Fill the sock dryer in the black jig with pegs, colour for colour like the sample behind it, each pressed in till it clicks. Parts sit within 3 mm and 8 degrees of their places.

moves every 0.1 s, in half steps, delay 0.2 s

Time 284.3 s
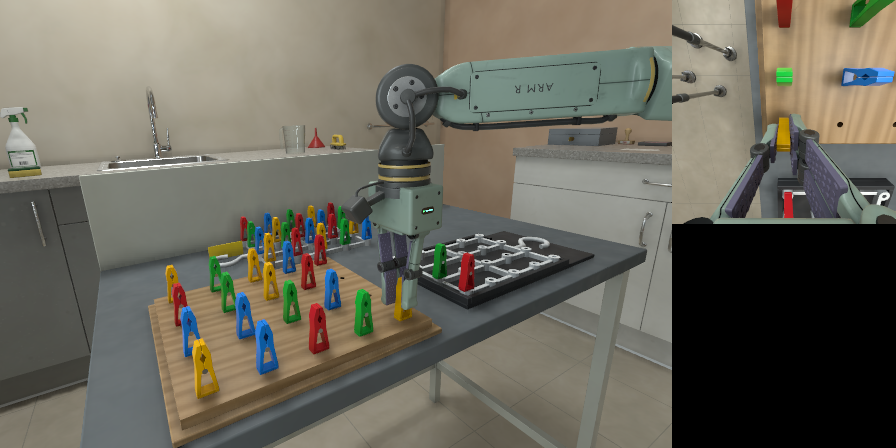C516 R519555359500600500450500587012e607495341

hold
R500480500
R501458503
R504432510
R508416523
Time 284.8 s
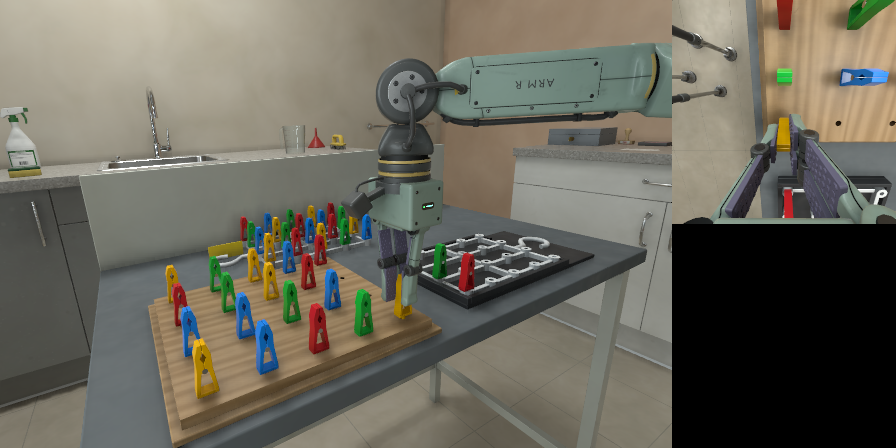C516 R519553359500600500450500587012e607495341

R514420545
R522436567
R528460585
R531478593
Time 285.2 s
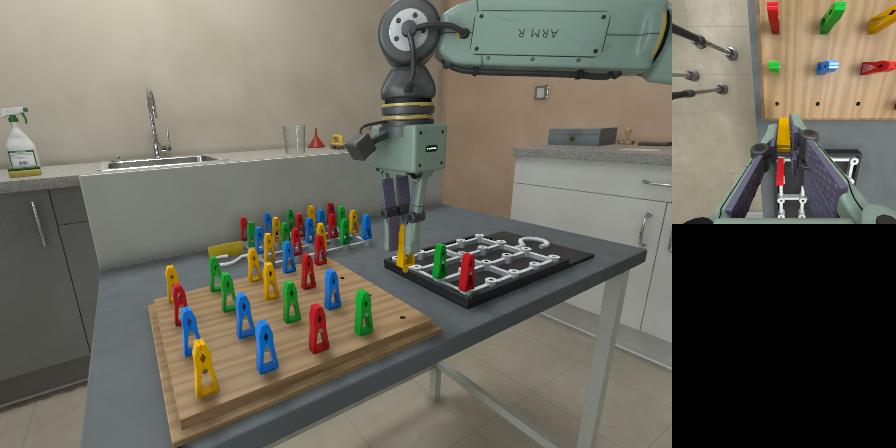C516 R522535368500600499450500587012e606489339

R530496596
R532508597
R531524593
R528540585
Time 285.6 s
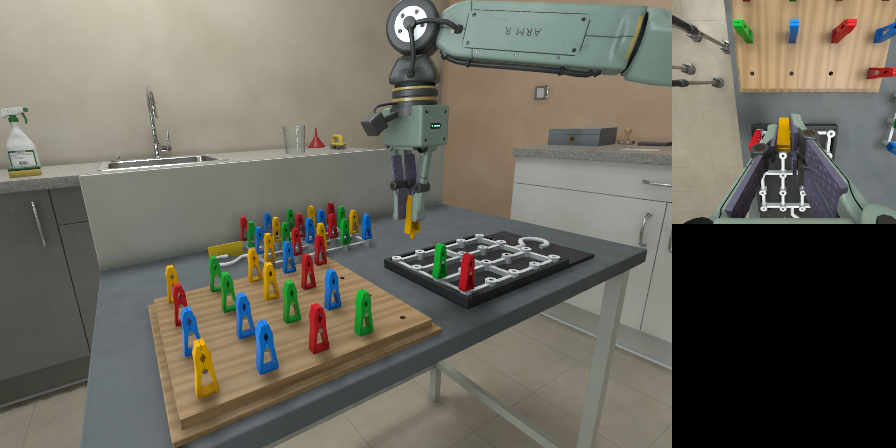C516 R528533386500600499450501587012e604490341

R518562561
R512578535
R504566512
R501544503
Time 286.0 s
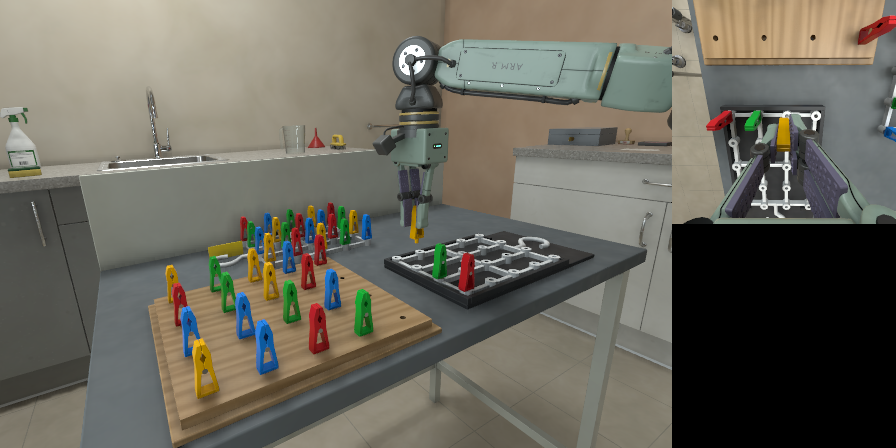C516 R533543401500600499450501587012e602496346

R500520500
R500508500
hold
hold
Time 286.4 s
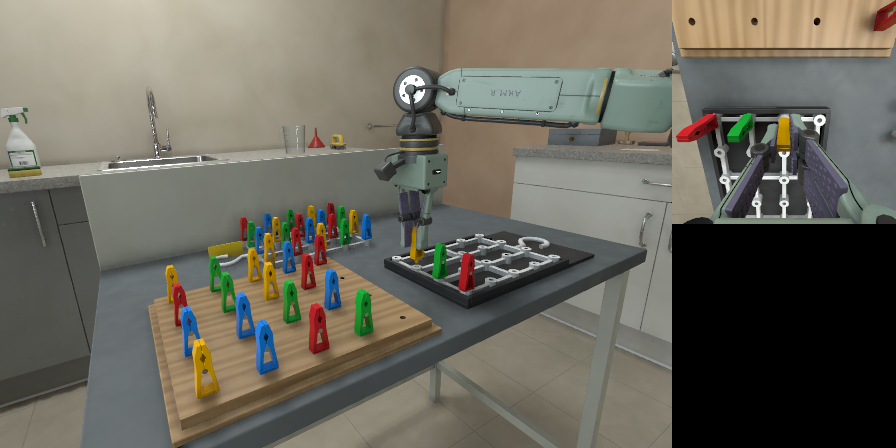C516 R533550402500600500450500587012e604501346

R498506499
R500514500
R500524500
R500526500
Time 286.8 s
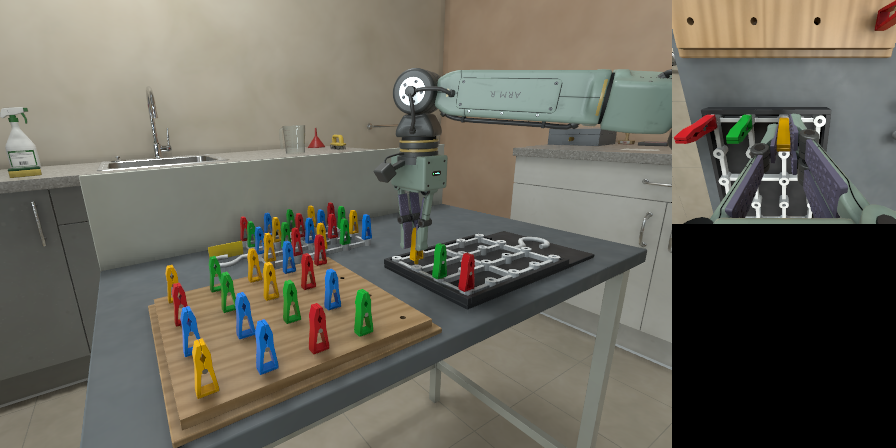C516 R533551402500600500450500587012e604501347

R500522500
hold
R500502500
R500494500
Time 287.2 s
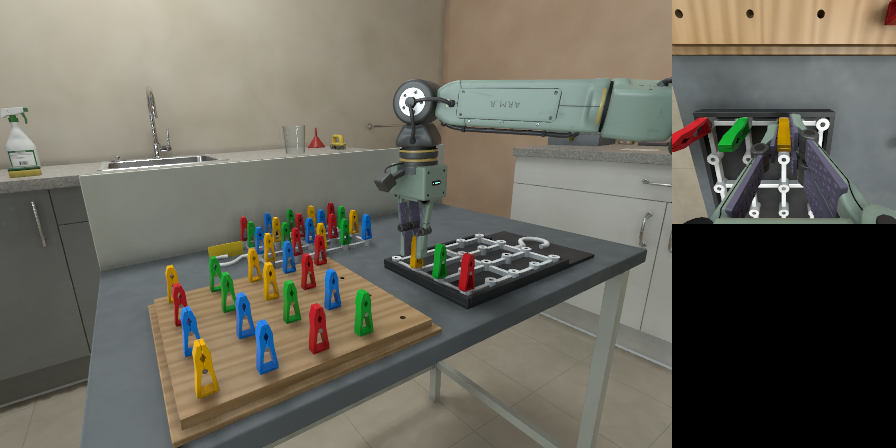C516 R533555402500600500450500587012e604503347

R501492498
hold
hold
R498498499
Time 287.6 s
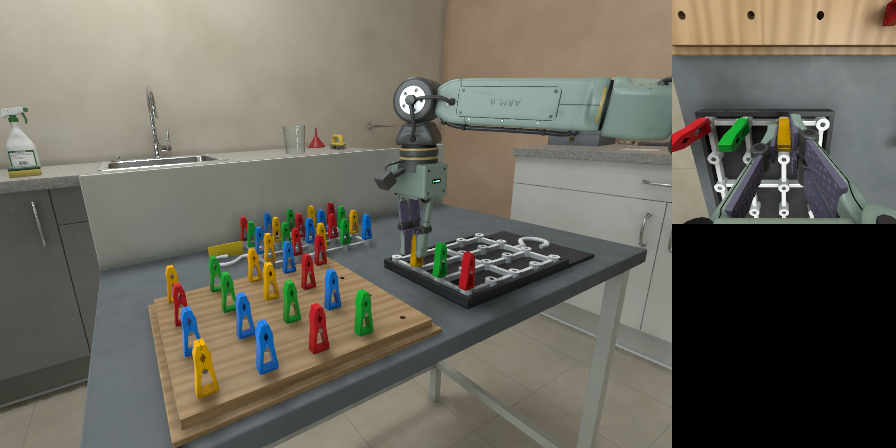C516 R533554402500600500450500587012e604503347

hold
hold
R500502500
R500504500500500500522
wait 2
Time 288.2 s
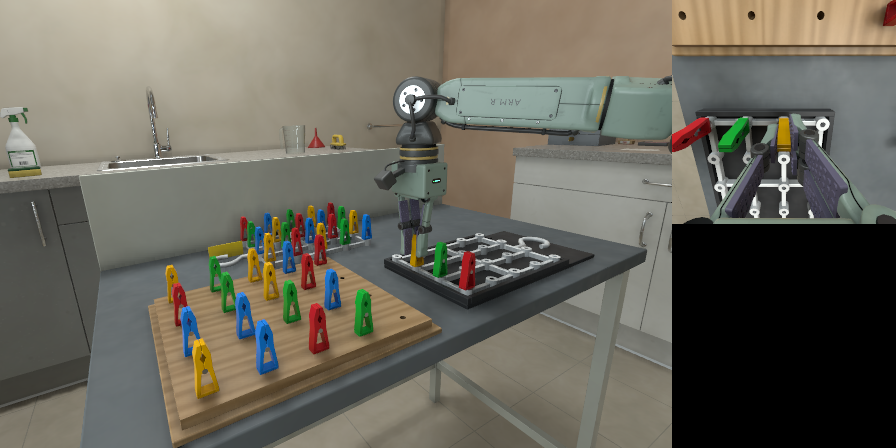C516 R533554402500600500450500587012e604502347

hold
hold
hold
hold
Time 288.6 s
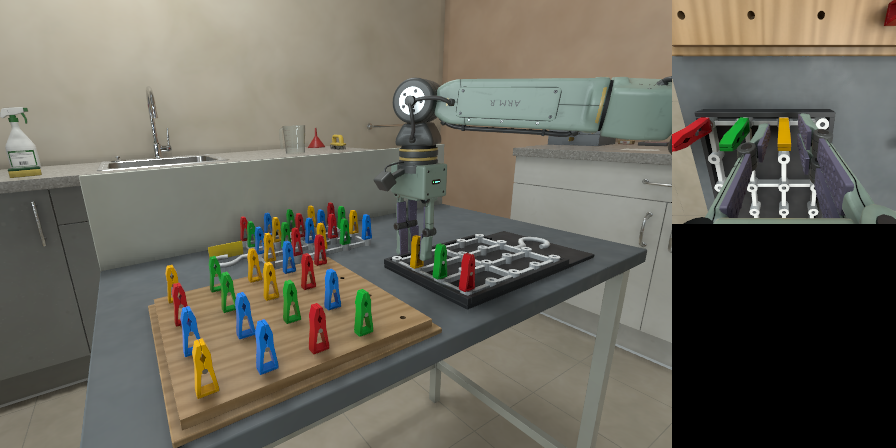C516 R533554402500600500450500587034e604503347

hold
R500478500
R494454500
R471434501
R443432503
R417450503
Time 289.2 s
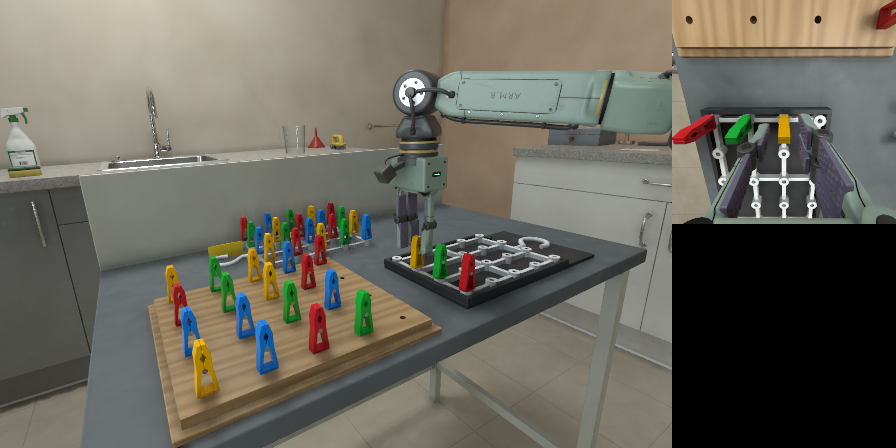C516 R533550402500600500450500587034e603500347

R400474502
R391490503
R391498503
R391500503
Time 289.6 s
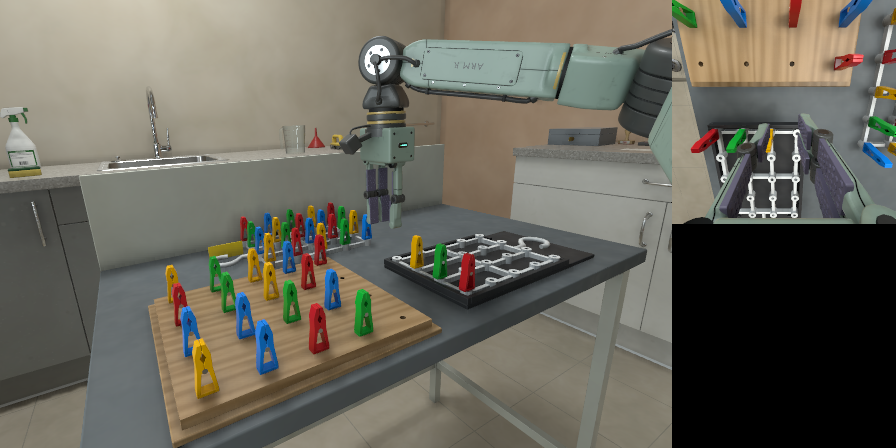C516 R517539402500600500450501587034e590495353

R388502504
R391504503
R395508503
R417516503
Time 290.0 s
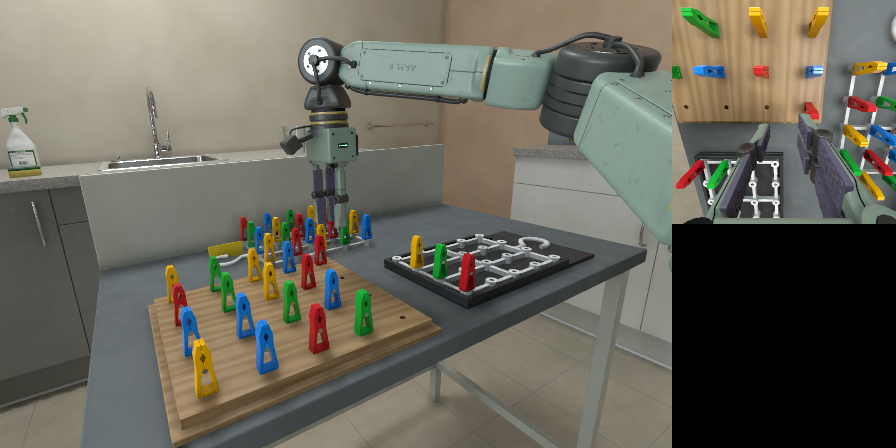C516 R494539403501600499450501587034e570494359

R445520501
R478514502
R493506501
hold
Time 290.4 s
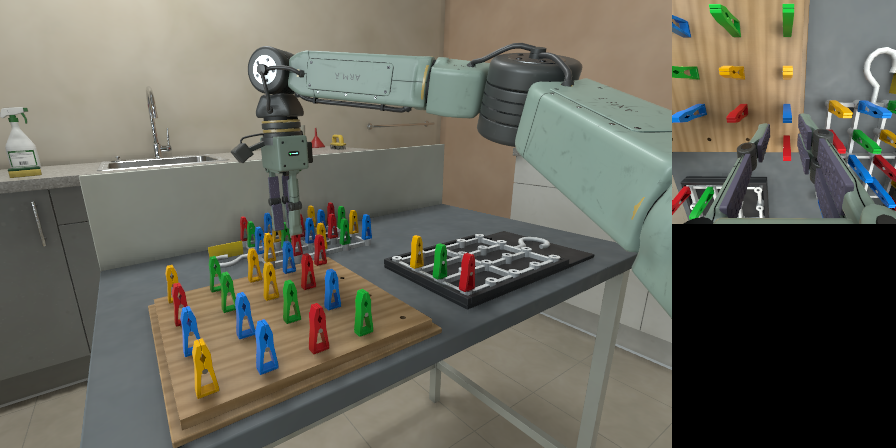C516 R476542403501600500450501587034e554496362

hold
R500522500
R498546499
R500558500499500502500
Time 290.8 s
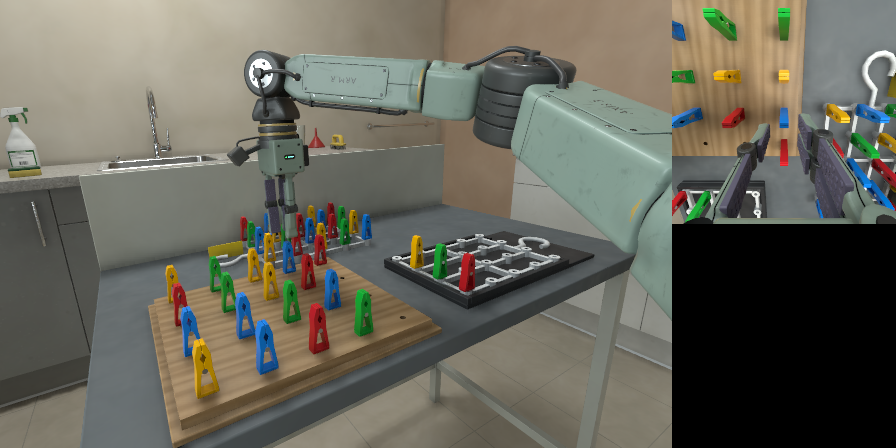C516 R475542403501600500450500587034e554496362

R500554500499500502473
R500538500
R500520500
hold
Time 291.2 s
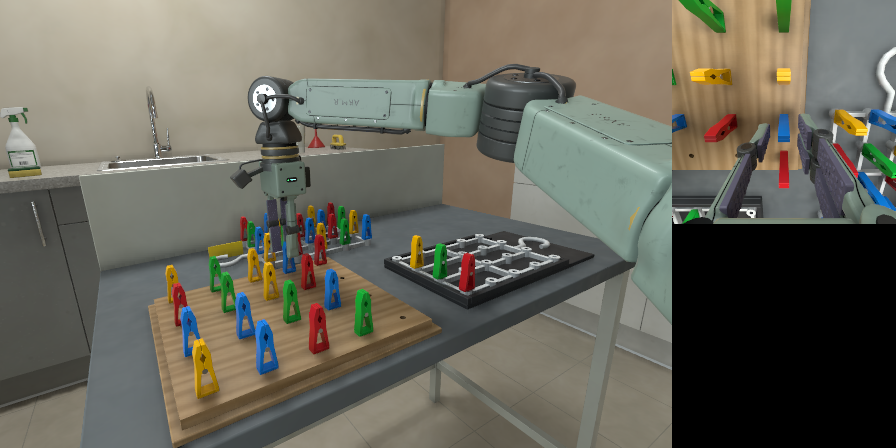C516 R475553404500600500450500587034e555501363

hold
R500500500500500500493
hold
hold
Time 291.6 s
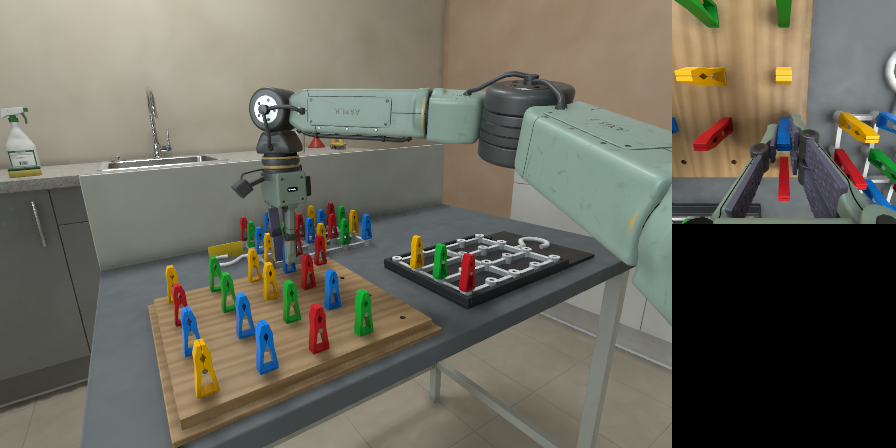C516 R475555403500600500450500587013e556502364

hold
R500476500
R502450501
R514424502
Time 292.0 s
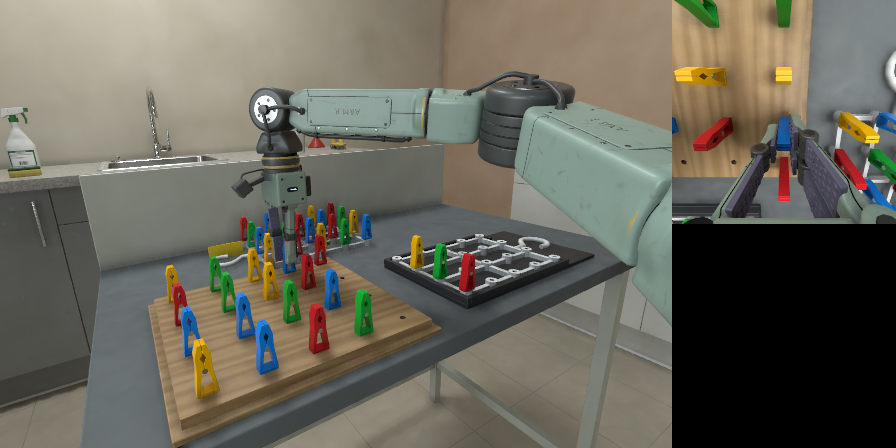C516 R475555403500600500450500587012e556502364

R535414505
R561422514
R584440517
R598466520
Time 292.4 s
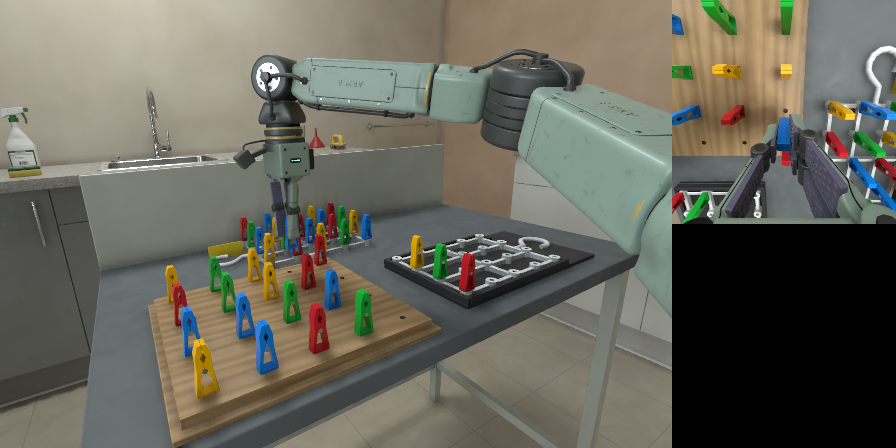C516 R478541404500600500450500587012e557496362

R604484521
R609496523
R608504522
R606520521501500498500
